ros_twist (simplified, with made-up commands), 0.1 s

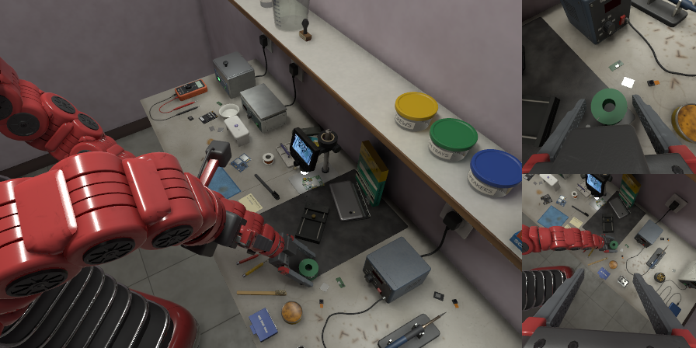R 648 67 489, 8 42 -90, 99 -17 1, 80. L 721 258 22, 65 10 -75, 15 -99 0, 76. Camera 808 -188 975, -26 59 -76, 95 31 -8

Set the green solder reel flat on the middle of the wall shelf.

right_twist: {linear: {x: 0.000, y: -0.001, z: 0.000}, angular: {x: 0.00, y: 0.00, z: 0.00}}
right_gripper: {position: 0.080}
left_twist: {linear: {x: 0.006, y: -0.002, z: 0.002}, angular: {x: 0.00, y: 0.00, z: 0.00}}
left_gripper: {position: 0.076}
